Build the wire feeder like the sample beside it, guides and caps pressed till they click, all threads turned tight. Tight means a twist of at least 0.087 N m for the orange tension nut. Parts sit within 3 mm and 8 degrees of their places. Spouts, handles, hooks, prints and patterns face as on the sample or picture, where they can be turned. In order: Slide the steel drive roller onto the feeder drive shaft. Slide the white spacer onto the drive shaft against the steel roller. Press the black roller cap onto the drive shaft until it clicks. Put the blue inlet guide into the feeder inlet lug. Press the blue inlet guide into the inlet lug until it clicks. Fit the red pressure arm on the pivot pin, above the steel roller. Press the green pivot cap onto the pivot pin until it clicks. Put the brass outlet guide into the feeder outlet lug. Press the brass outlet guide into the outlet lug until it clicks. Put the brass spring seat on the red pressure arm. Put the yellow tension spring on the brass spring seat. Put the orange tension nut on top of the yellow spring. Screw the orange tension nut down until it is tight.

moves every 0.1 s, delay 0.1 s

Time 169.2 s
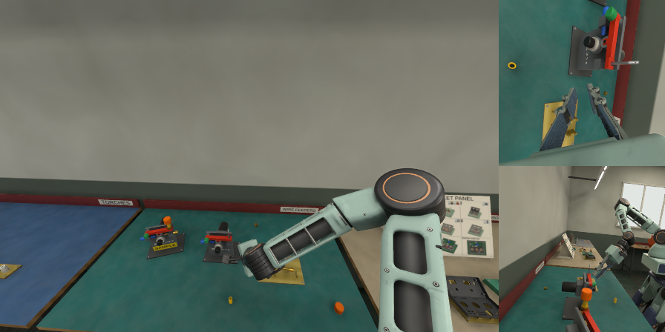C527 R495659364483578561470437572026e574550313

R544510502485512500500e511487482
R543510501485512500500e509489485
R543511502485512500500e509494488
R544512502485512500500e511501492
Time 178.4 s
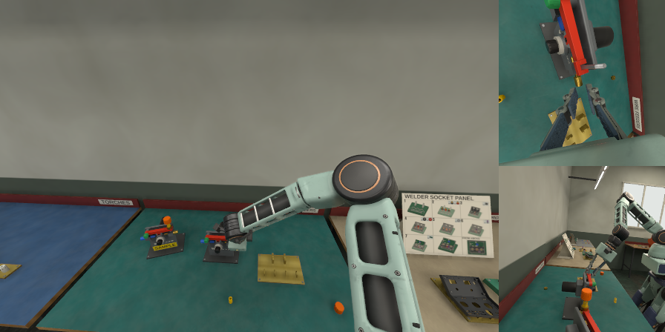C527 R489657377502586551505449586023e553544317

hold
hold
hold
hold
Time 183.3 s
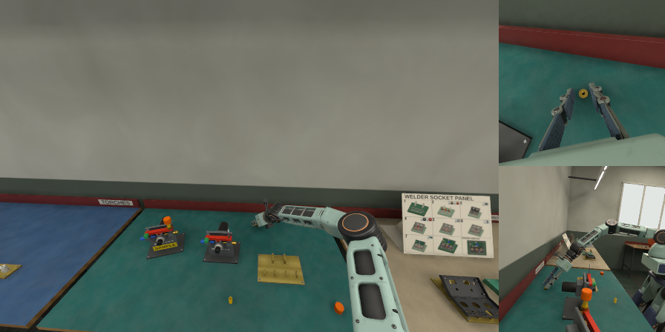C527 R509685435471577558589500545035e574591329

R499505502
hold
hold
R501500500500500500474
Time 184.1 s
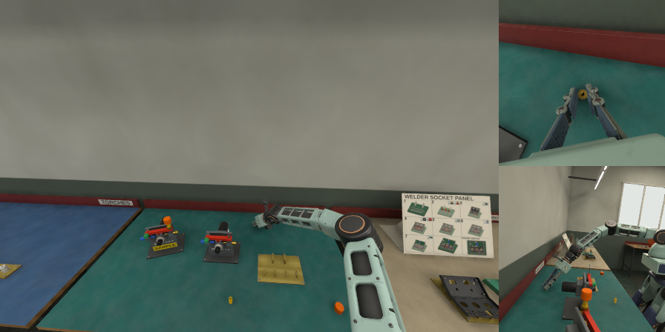C527 R509687436471576558589500545021e572593330

hold
R500498500
R500493500
R499486499
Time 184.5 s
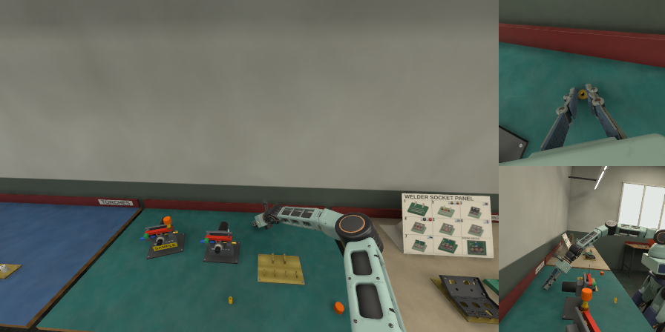C527 R509686436471576558589500545020e572593330

R497476494
R493468487e507476494
R488466479
R484468472
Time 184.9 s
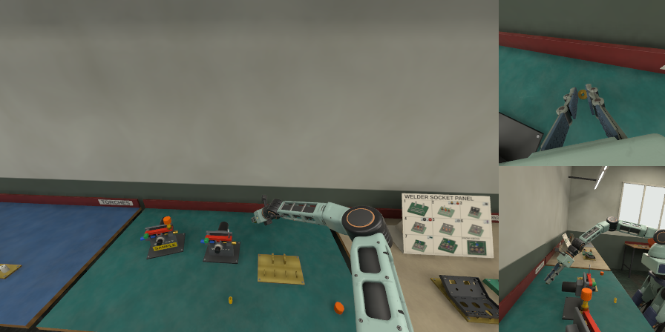C527 R507675432471576558589500545020e574585328

R481470468
R481471467
R481470467
R481470467e502473487
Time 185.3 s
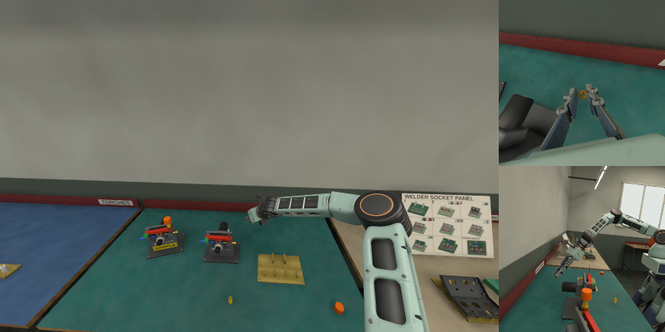C527 R499661418471576558589499545020e576570323

R481470467e501475487
R481470467
R480470467
R481470467
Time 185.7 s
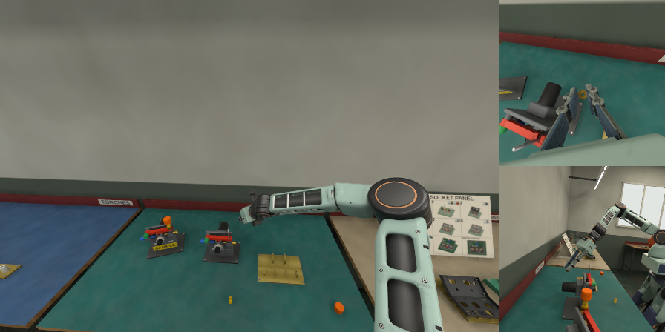C527 R491648403471576558589499545020e576558317

R482471468
R481470468e495476484
R480470468e494478484
R482473470e493478484
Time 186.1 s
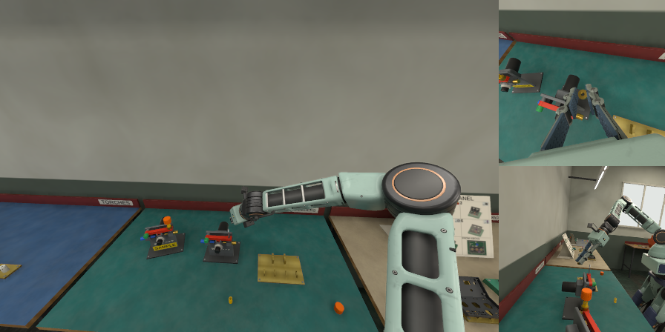C527 R483634389471576558589499545020e573545310

R485484474e493484489
R487496480
R492506489
R497509497
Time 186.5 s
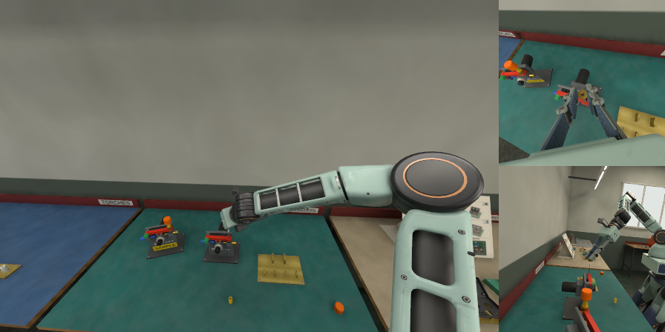C527 R477629379471576558589499545020e570538305

R500507499
hold
hold
hold
hold
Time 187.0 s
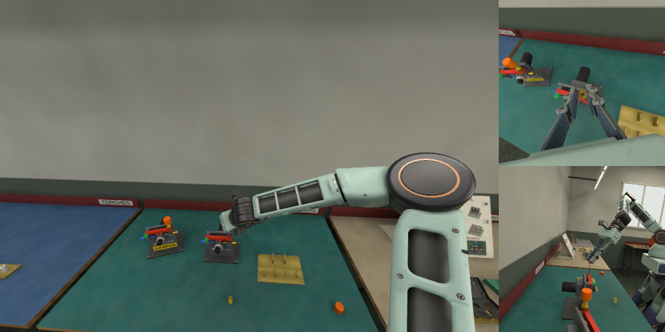C527 R476632378471576558589500545020e569539306

R500502501
R500504501
R500505501
R500505500
R500505499
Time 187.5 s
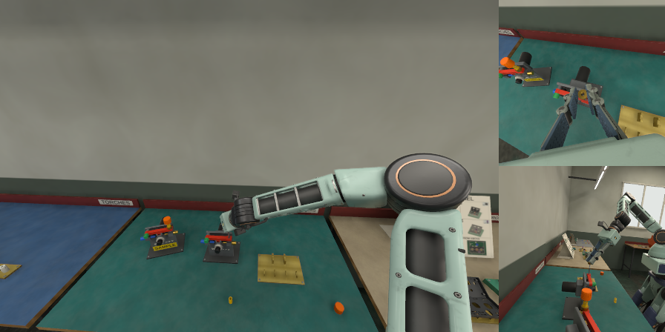C527 R477633378471576558589500545020e569540307

R500506499
R500506500
R500505501
R500505500
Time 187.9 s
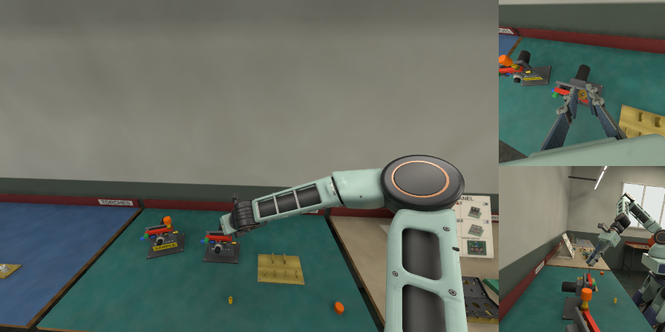C527 R476635378471576558589500545020e569541309

R500505500
R500505500
R500505500
R500505500
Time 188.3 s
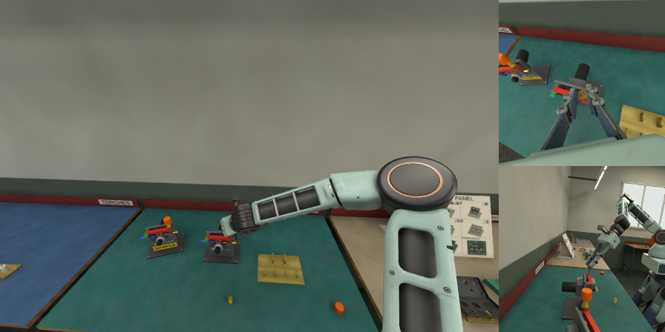C527 R476638378471576558589500545020e569542310

R500506500
R500506500
R500505500
R500505500
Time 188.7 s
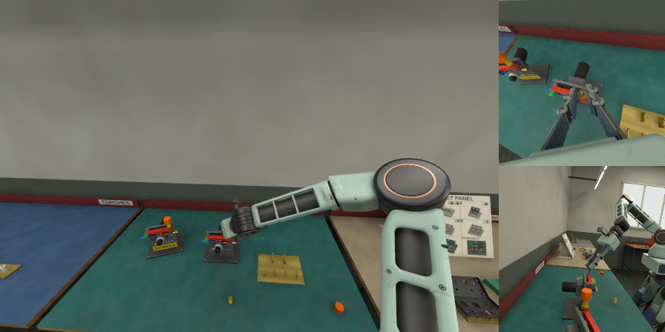C527 R476640378471576558589500545020e569544311

R500505500
R500505500
R500505500
R500505500
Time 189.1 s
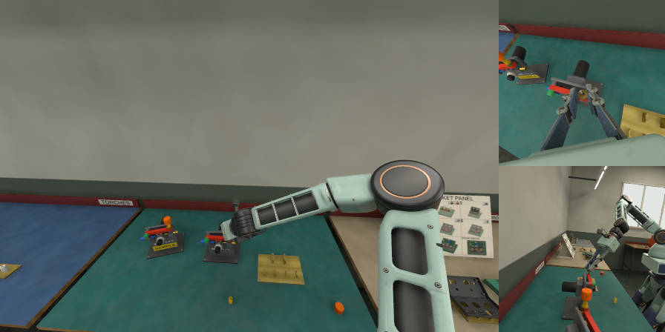C527 R476642378471576558589500545020e569545312

R500506500
R500505499
R500505499
R500505500
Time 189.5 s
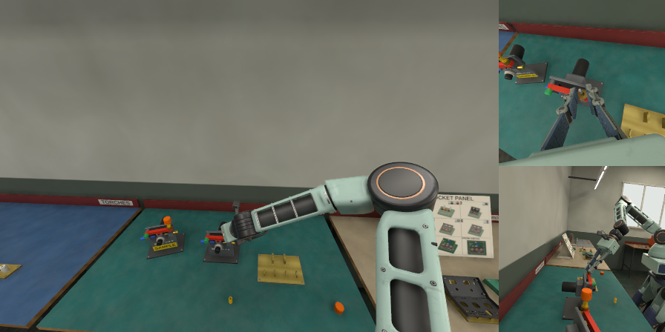C527 R477645378471576558589500545020e569547313

R500505500
R500503500
hold
hold
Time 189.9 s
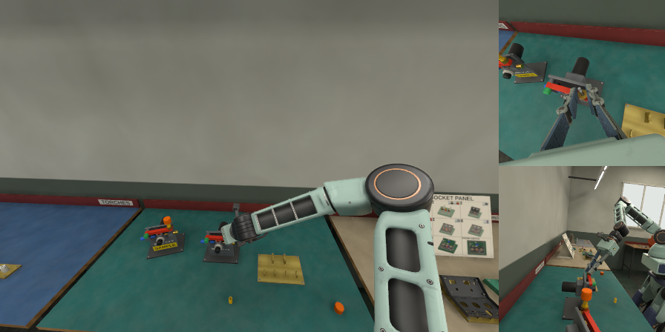C527 R476646378471576558589500545020e569548314

R500501500499500500511
hold
hold
hold
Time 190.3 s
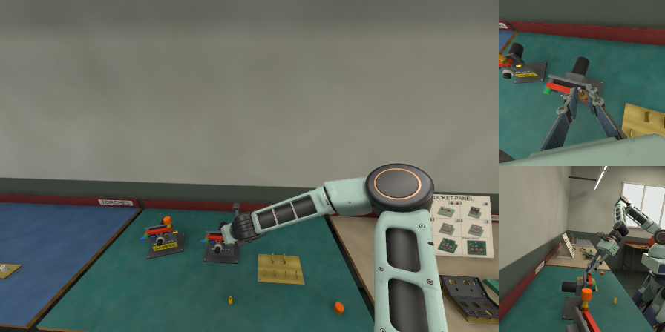C527 R476646378471577557589500545020e569548314

hold
hold
hold
hold
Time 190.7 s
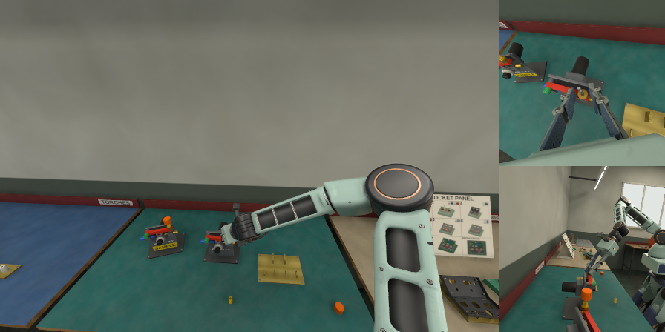C527 R477647378471577557589500545031e569548314

R500499500
R502495497501497500500
R504491492501494500500e512494489
R507488484500490500500e518490482
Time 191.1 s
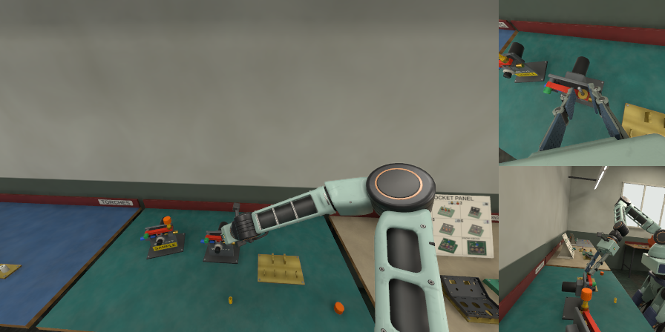C527 R477646378470576557588500547031e570547313

R509490477500485500500e521486476
R509505470500483500500
R509521465500483500496
R507530464500484501500
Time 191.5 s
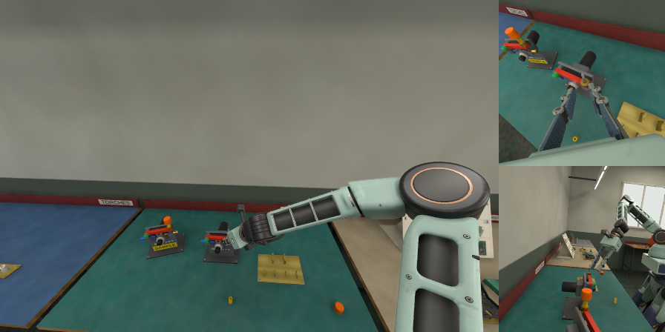C527 R480644368459576550577499564031e578543306

R507532463500485500500
R507533462499484500500
R506533463499484500500
R506533463499485500500
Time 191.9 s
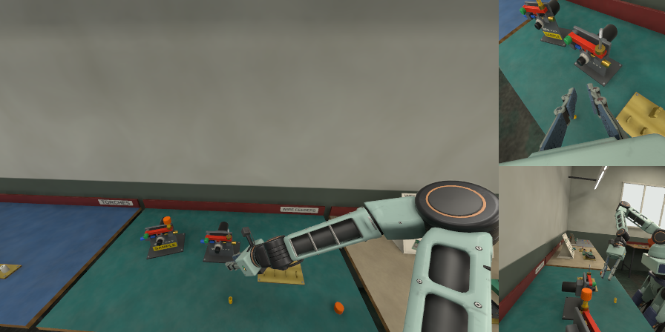C527 R484657352448576539560499580027e589553305

R506532466499485500500
R503529475500486500500
R500525485500488499500
R498519494499491499500
